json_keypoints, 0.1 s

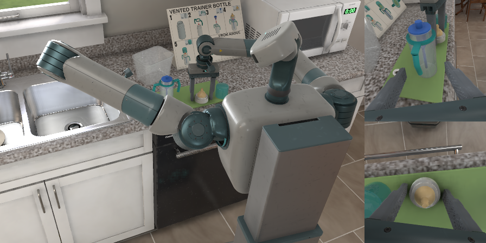R 599 30 23, 0 0 -100, 11 99 0, 76. L 563 255 86, 35 -79 -50, -91 -41 0, 82. Base. Camera -729 523 1008, 75 -23 -62, -27 -96 3
{"right": {"points": [599.1, 30.3, 143.0, 594.0, -17.5, 23.1, 604.2, 78.0, 23.0]}, "left": {"points": [521.1, 349.4, 146.1, 516.7, 233.6, 86.2, 610.1, 275.5, 85.9]}, "base": [0.0, 0.0, 0.000]}

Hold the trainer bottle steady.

{"right": {"points": [598.5, 29.7, 143.1, 595.6, 1.8, 23.1, 601.5, 57.5, 23.1]}, "base": [-0.1, 0.0, 0.000]}
